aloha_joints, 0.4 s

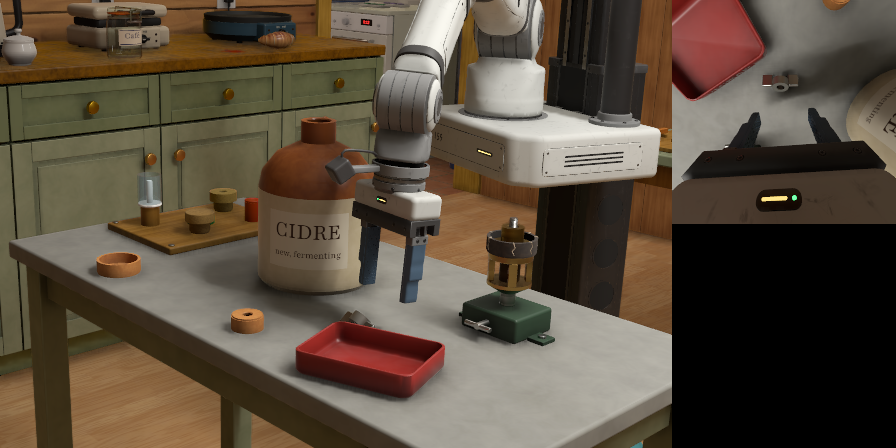R joints -46 67 54 -3 55 -144, 575 521 53, 8 1 -100, 20 -98 1, 68. Torso joints 487. Camera 1135 1544 455, -41 -87 -27, -91 42 3
[-0.807, 1.172, 0.948, -0.061, 0.962, -2.506, 0.62, 0.487]

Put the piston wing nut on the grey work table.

[-0.796, 1.221, 0.833, -0.143, 0.956, -2.395, 0.63, 0.487]
